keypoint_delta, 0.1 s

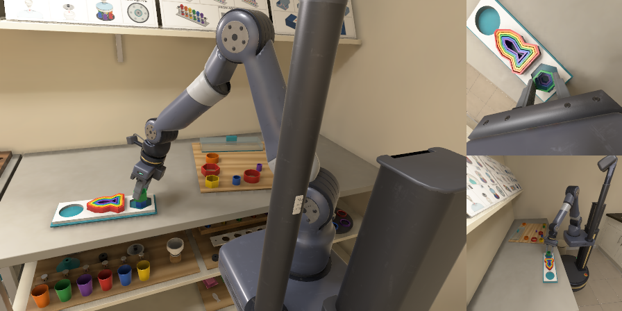R -248 498 741, -34 94 8, 22 -1 98, 37. Base. Camera 558, 3 44 90, 100 -7 0

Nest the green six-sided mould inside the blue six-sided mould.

R499505500502499510498500490 B500500500
